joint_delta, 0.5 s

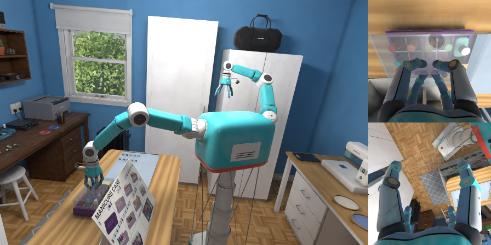R joints 131 53 -87 83 -48 104 151, 394 -141 523, 0 0 -100, 0 100 0, 126, tips 0 -73 123, 72 0 123, 0 72 123, -72 0 123. L joints 43 117 -120 72 -20 46 -57, 47 791 109, -1 -2 -100, 95 32 -1, 18, tips 0 17 122, 17 0 123, 0 -14 122, -13 0 122. Torso joints 564. Base. Camera -978 748 824, 87 -37 -33, -36 -93 8

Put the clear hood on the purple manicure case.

L499502499510501483500485t500495498i493499496m500506497r507499496 B500500500
